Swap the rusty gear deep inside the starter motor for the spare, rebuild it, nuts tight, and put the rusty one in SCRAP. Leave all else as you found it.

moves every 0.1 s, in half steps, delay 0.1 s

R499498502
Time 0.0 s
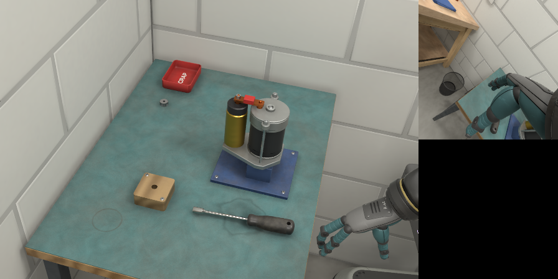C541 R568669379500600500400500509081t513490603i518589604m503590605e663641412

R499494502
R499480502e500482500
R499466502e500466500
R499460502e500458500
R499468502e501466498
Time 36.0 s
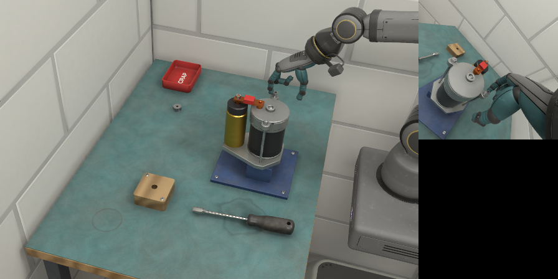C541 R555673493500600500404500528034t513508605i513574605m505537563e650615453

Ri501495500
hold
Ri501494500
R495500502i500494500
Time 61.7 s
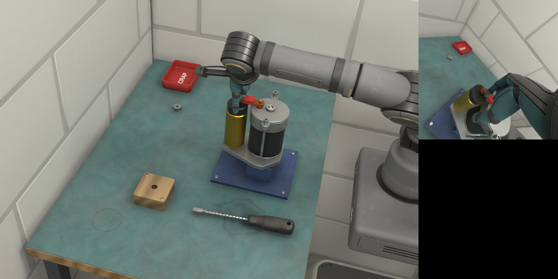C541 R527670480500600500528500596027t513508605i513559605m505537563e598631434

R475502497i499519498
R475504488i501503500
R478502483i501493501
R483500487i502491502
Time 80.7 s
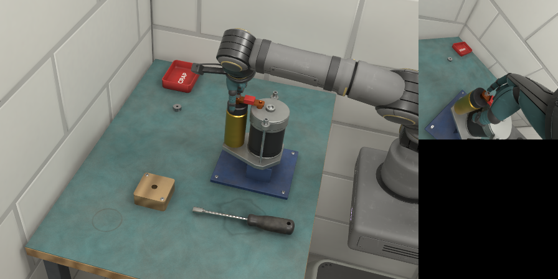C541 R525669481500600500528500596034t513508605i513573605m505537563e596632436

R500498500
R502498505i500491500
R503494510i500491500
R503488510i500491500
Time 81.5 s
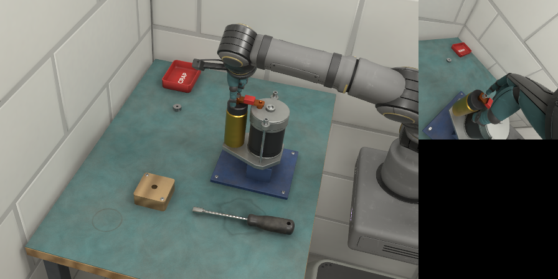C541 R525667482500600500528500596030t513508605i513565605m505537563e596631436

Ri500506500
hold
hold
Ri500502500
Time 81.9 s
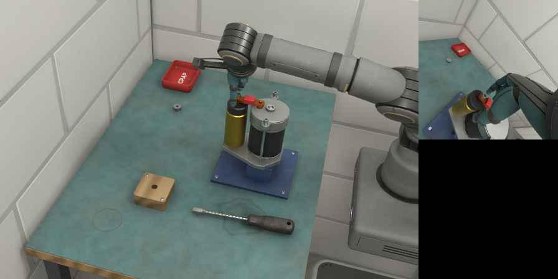C541 R525667482500600500528500596032t513508605i513569605m505537563e596631436

Rt500497500i500505501
Rt500491500i500511500
Rt500485499i500515499
Rt500484498i501514498
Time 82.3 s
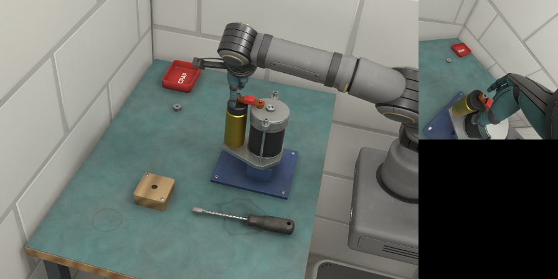C541 R525667482500600500528500596041t513504605i512577606m505537563e596631436

hold
Ri500504499
hold
hold
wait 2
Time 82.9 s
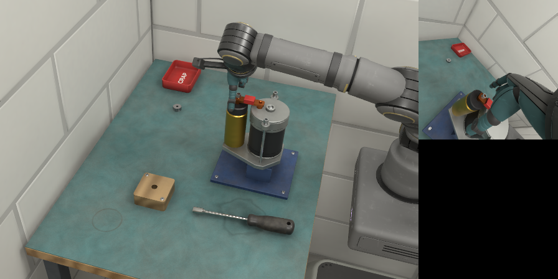C541 R525667482500600500528500596060t513490603i513589604m505537563e596631436

hold
R505500515t500505501i500494501
R509502527500502500500t500510499i500489497
R511508532t500514494i500484490
R510516530t500515488i500486487e504492506
R507514520500502500500t500511488i501490490
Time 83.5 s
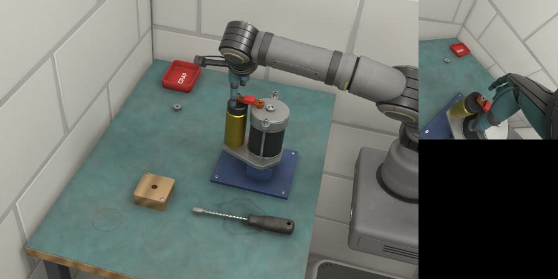C541 R526667485500600500529500596045t513499603i513577602m505537563e596631437

R505510510t500511491i501491495
Rt499502499i500498499
Rt501514497i502485495m500500498
Rt500504499i500499499m500500499
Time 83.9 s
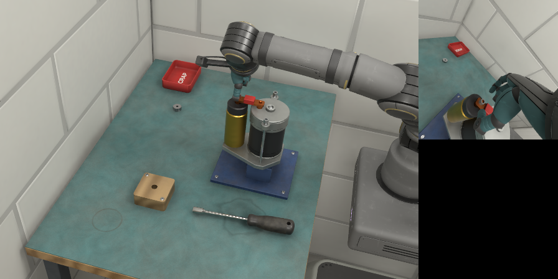C541 R527669487500600500530500596025t513513591i513565592m505537563e597630437

Rt501513496i502489497m500500498
Rt500497500i500500502m500500501
R499508502500496500500t500499501i500497502
R499516502500492500500t501499501i500497502
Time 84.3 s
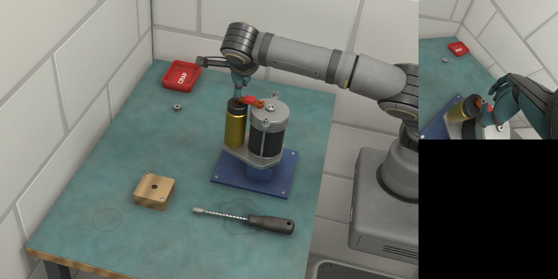C541 R527669487500600500530500596012t513522589i515556589m505537561e597630437

R499522502500488500500t501502500
R499520502500488500500t501504500i501495500
R501514503t500505500i500495500
R501508503i500495500
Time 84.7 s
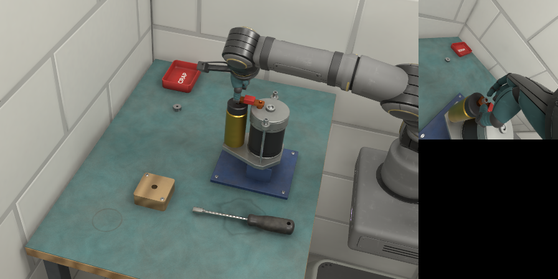C541 R527672487500600500525500597011t514521590i515553592m505537562e598630436

Rt500504500i500495500
Rt500503500i500495500
R499500502t500503500i500497500
Rt500503500i500500499
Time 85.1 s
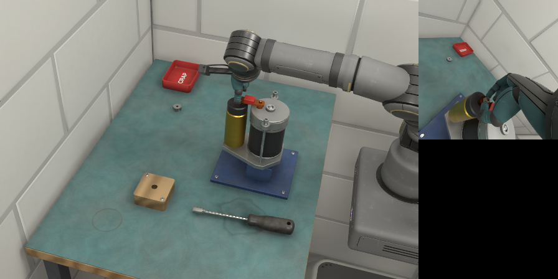C541 R527673487500600500523500597004t514526591i515548592m505537562e598629436

Rt500503500
Rt500504500
Rt500500499i500499499
Rt501502498i501496498m500500499
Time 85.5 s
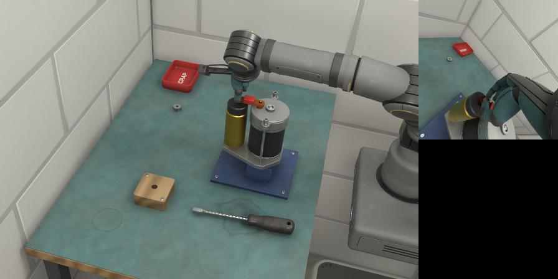C541 R527673487500600500523500597002t514528591i515549592m505537562e598629436

Rt501504497i501494497m500500497
Rt501505497i501493497
Rm500500497
Rm500500497
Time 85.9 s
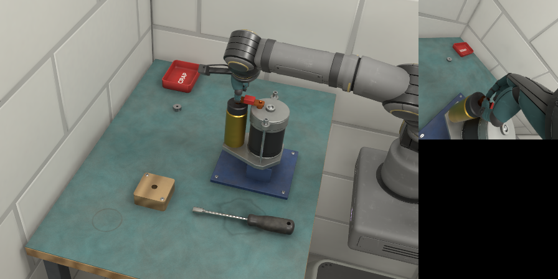C541 R527673487500600500523500597001t515529590i515548591m505537560e598629436

Rt500505498
Rm500500497
hold
hold
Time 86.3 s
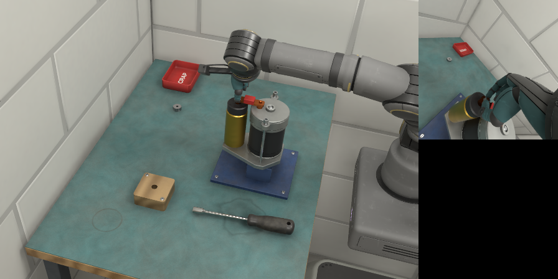C541 R527673487500600500523500597001t515529590i515548591m505537557e598629436

R500492500m500500498
R500486500
R499480502
R502478505m500501498
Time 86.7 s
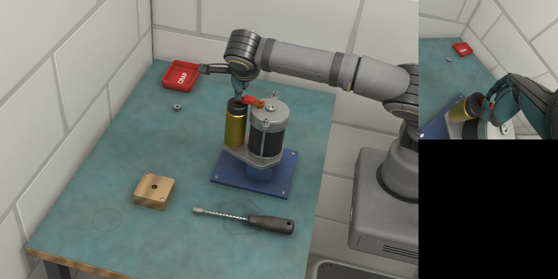C541 R527672487500600500523500597001t515529590i515548591m505537555e598629436

R515476516
R534478534
R561488559
R583502580502500501500e561458514
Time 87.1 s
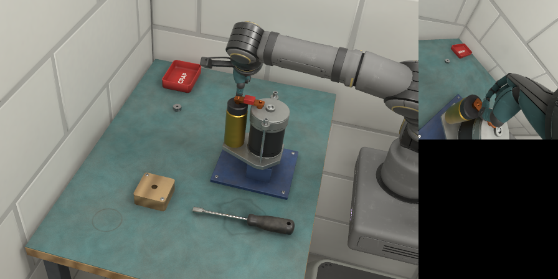C541 R529669488500600500523500597001t515529590i515548591m505538553e600628437

R598516592
R603528594
R597546590503500499500
R587564580
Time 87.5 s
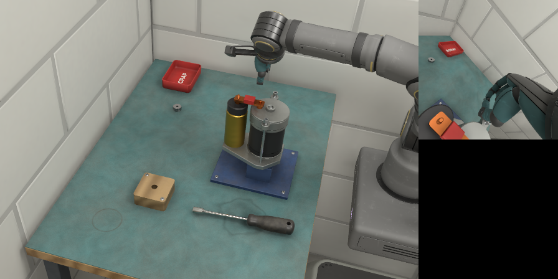C541 R542670501499600501523499597001t515529590i515548591m505538553e609622439

R579584573
R574598571502500501500
R574606571502500501500
R575610569
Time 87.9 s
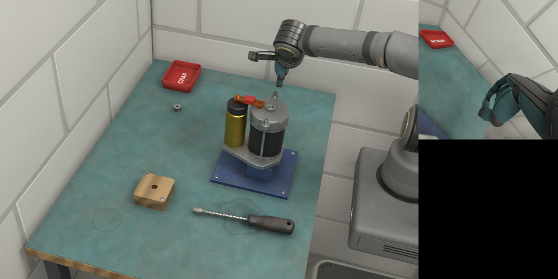C541 R556681513500600502523498597001t515529590i515548591m505538553e614619440

R573610568502500501500
R570614563
R554622550502500501500
R538628536
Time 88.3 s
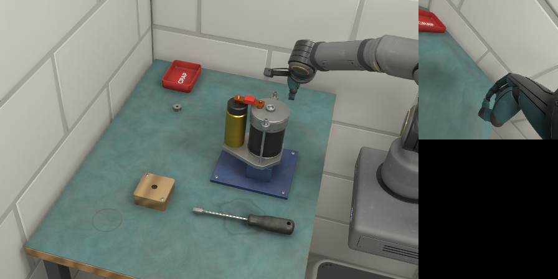C541 R567698524499600503523498597001t515529590i515548591m505538553e611619443

R521624519
R510610508
R505584504
R502558501
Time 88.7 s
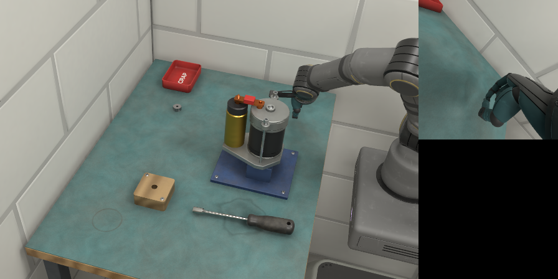C541 R571717528499600503523497597001t514529590i515548591m505538553e599624446

R502532501
hold
hold
hold
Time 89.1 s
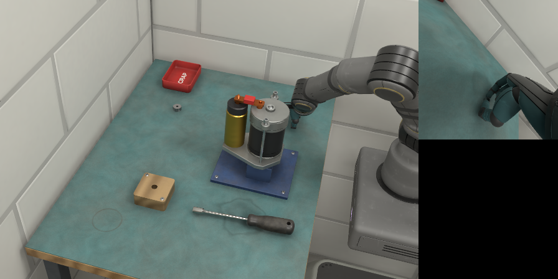C541 R572725528499600503523497597001t515529590i515548591m505538553e594627447

hold
R499500502
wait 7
Rt501503499i501496498
Rt500501500i500499500
R500502500t500499500i500501500
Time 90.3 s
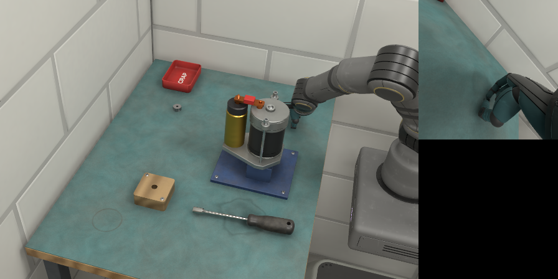C541 R572725528499600503523497597001t515529590i516547591m505538553e594627447

Rt500498500i500502500
Rt500497500i500503500
Rt500497500
Rt500494502i499507501m500499502
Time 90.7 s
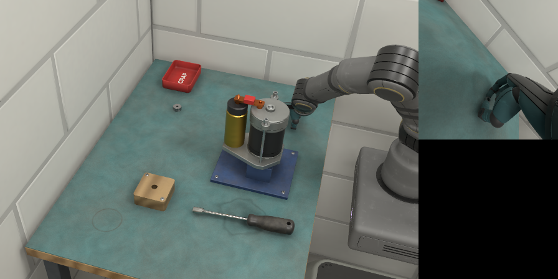C541 R572725528499600503523497597003t515527589i516549590m505538553e594627447

R499500502t499493501i498508501m500499505
Rt499493502i498509501
Rt499494502i498507501m500500505
Ri499505501m500500505
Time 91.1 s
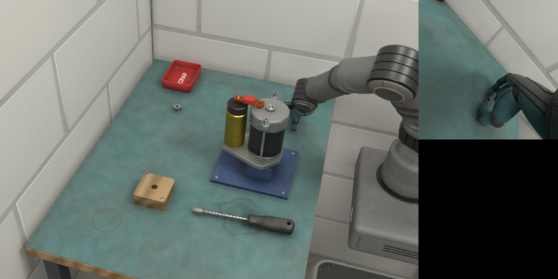C541 R572725528499600503523497597012t514522589i514556591m505537557e594627447

Rt500498501i500501501m500500505
Rt500502500i500496500m500500502
Rt501504499i501493498m500500498
R500498500t501505499i501493498
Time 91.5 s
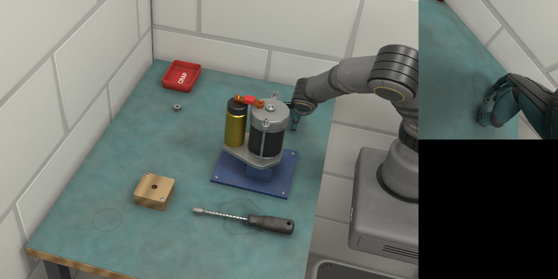C541 R572725528499600503523497597012t514522590i514557591m505537562e594627447

R499484502t501505499m500500497
R499468502t500504499i500497499m500500497
R499458502t500498501i499504502m500500502
R500456500t500496502m500500502
